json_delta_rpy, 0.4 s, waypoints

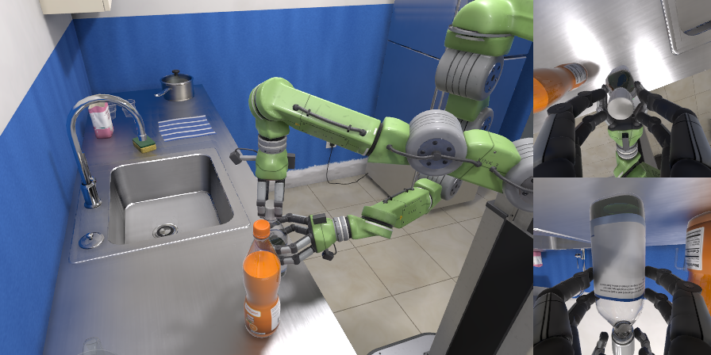R 578 -163 1013, 93 -28 -22, 29 96 0, 62, tips 19 -42 146, 18 37 146, -18 39 146, -18 -40 146. L 584 -168 1122, 0 0 -100, -41 -91 0, 45, tips 18 30 147, 18 -31 146, -18 -30 146, -18 30 146. Camera 814 483 1634, -27 -80 -54, -95 32 0

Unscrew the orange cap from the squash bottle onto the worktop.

{"right": {"position": {"x": 7.0, "y": -2.2, "z": 9.7}, "grip": 0.38, "thumb": {"thumb_x": -0.1, "thumb_y": 16.9, "thumb_z": -2.3}, "index": {"index_x": 0.0, "index_y": -27.9, "index_z": -7.8}, "middle": {"middle_x": 0.0, "middle_y": -28.7, "middle_z": -6.9}, "ring": {"ring_x": 0.0, "ring_y": 28.2, "ring_z": -5.7}}, "left": {"position": {"x": 6.1, "y": 12.0, "z": 89.1}, "rotation": {"roll": 0.0, "pitch": 0.0, "yaw": -1.0}, "thumb": {"thumb_x": 0.1, "thumb_y": 0.3, "thumb_z": 0.2}, "index": {"index_x": 0.0, "index_y": -0.3, "index_z": 0.5}, "middle": {"middle_x": 0.0, "middle_y": 0.2, "middle_z": 0.1}, "ring": {"ring_x": 0.0, "ring_y": 0.9, "ring_z": -0.1}}}
